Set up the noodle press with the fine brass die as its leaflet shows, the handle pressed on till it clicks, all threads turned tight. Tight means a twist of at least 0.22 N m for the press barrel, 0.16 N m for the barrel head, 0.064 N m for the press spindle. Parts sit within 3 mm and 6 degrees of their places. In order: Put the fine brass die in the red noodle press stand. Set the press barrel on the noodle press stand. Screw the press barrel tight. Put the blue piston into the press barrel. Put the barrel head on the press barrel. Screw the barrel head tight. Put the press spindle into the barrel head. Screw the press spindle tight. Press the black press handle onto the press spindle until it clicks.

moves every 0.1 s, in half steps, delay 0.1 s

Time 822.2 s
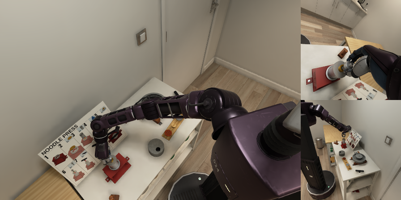C554 R428723328500600500501500400021t513521605i520555606m505555605r492534555l482533550e488661358

R504500500500614500500t501513496m500494497r500500497l501500498
R504500496498620502500t501515496m499493497l501501498e583536535
R502500496498622502500t502516495i498490497m499492497r500500498e580554499
R502500496500624502500t503517495i498489497r500500498l500500498
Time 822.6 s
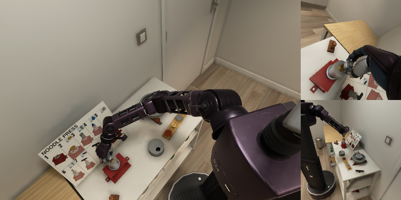C554 R428723328501600501440501420019t512523604i521555605m505555605r492534552l483533547e501665368

R500500496500624502500m500492497r500500498l500500498
R500500498500624502500r500500498
R500500498500624502500
R500500498502626500500t504518494r499501498l500501499
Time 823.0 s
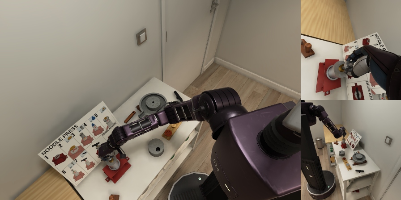C554 R428724328500600499401500488018t512523604i521554605m505554605r492534550l482533545e513678358

R500498498502622500500
R498496498502616500500t502516495i498492497m500494498r500501499e477514342
R498498498502596500500t501507498i499497499m500498499r501500500e475500337
R500498496502572498500t500501500i500501500m500501500r500499501l500499501e476486359
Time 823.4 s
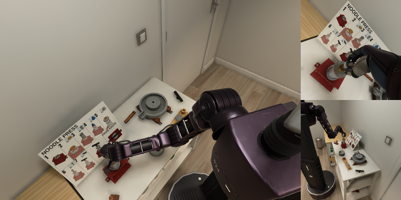C554 R428724328499600499422500563019t512522604i521553605m505553604r492534548l482534544e512685332

R502498496504530498500t501498500i501504500m500504500r500499501
R502498496504490498500t501496500i500505500m500505500
R502500500502442500500t501495500i500508500m500507500r500500502l500500501e528516550
R502500500500406500500i499506500m500505500r500499502l500500503e540520598
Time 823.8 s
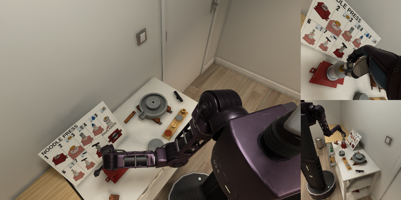C554 R428724327500600500441500581025t512520604i521557605m505557605r492533549l482533545e510684316

R504500500500384500500t500499500i499503500r500501504e534508645
R504500498500376500500r500501503l500500503
R504500498500374500500r500500502
R502500496498374500500m500500501r500500502
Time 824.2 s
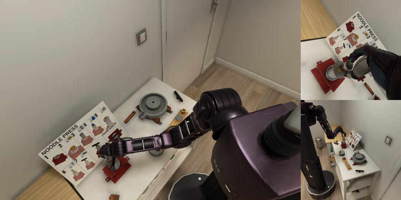C554 R428724328500600501403500525033t512517604i520562605m505562605r492534553l482533548e516685339

R502500496498374498500l500500501
R500498498498374498500r500500502
R500498502498376498500
R500496502498376500500t500503500i500497500m500496500
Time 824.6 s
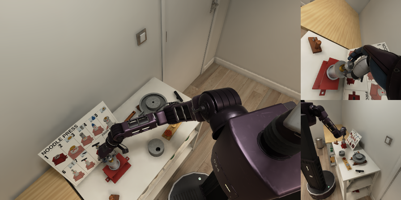C554 R428724327500600501417501445033t512517604i520562605m505562606r492534555l482533549e509674361

R500496500496376500500t500505500i500495500m500494500
R500496496496378500500i500495500m500494500e397448453
R500496494496412500500t500504500i500495500m500494500
R500494498498456500500t500504500i500495500m500499499
